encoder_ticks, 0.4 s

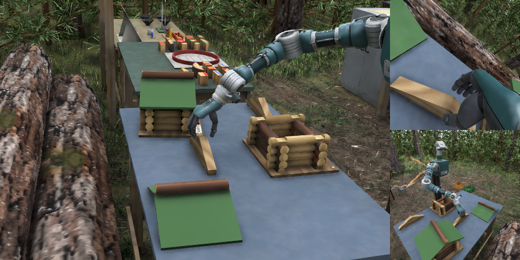R joints 67 46 -87 74 51 -42 46, 671 -251 101, 0 0 -100, 100 -1 0, 50, tips 15 14 125, 21 79 126, 4 79 126, -12 79 122, -27 82 110. Torso joints 799. Base. Camera 1099 1201 789, -24 -88 -41, -97 24 4
2805,2572,1055,2893,2624,1570,2569,50,15,14,125,21,79,126,4,79,126,-12,79,122,-27,82,110,799,0,0,2048

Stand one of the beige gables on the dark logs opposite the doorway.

2781,2554,1054,2861,2608,1592,2572,49,16,14,125,21,79,126,4,79,126,-12,79,122,-27,82,110,799,0,0,2048
